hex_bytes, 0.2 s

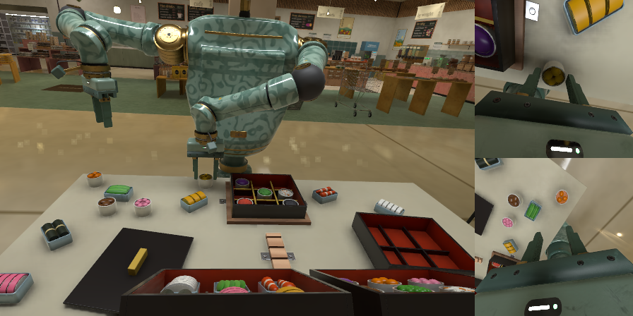R -366 234 705, 0 100 -1, -72 0 70, 46. L -77 406 729, 1 100 0, -100 1 -7, 50. Base. Camera 447, 3 42 91, 100 -7 0

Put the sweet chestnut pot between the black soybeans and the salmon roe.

80080080080080080093F8008008048008008008AD800800800
